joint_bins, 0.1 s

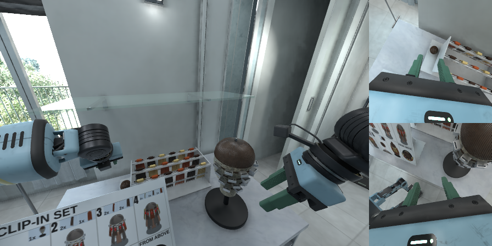R joints 143 71 -89 131 107 -73 10, 414 -219 338, 30 40 -87, 80 -59 0, 55. L joints 137 41 -105 101 64 -83 -89, 631 263 283, 57 28 -77, 47 -88 2, 39. Torso joints 392. Base. Camera 213 -7 597, 94 -7 -34, -7 -100 0

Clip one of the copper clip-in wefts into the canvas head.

128 128 128 128 128 128 128 128 128 128 128 127 128 128 128 90 128 136 116 125
